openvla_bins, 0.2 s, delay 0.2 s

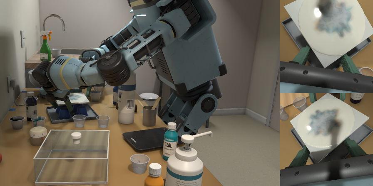R -309 25 1307, -11 86 -50, -99 -8 9, 84. L -346 63 1195, 14 70 70, 93 14 -33, 70. Base. Camera 1117, 5 -97 -25

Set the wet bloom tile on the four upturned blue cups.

128 135 130 128 127 127 194 128 134 128 128 128 128 162 128 128 128
